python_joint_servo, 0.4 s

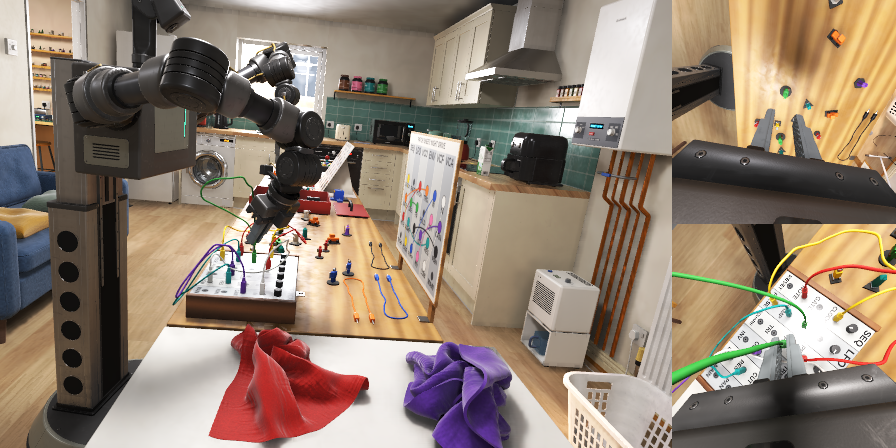R joints 104 36 -120 93 -72 44 -7, 455 -269 924, -47 27 -84, 50 87 0, 9. L joints 132 38 -115 133 -70 25 96, 400 250 1050, 0 0 -100, 100 6 0, 26. Torso joints 704. Base. Camera 710 -1260 1215, -7 97 -23, 99 10 10
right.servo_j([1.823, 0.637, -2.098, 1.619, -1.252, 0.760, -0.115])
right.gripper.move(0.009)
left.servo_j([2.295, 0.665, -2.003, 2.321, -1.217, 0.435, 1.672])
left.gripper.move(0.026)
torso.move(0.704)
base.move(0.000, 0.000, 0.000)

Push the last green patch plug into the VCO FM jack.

right.servo_j([1.766, 0.631, -2.134, 1.604, -1.175, 0.720, -0.114])
right.gripper.move(0.000)
left.servo_j([2.295, 0.665, -2.003, 2.321, -1.216, 0.435, 1.672])
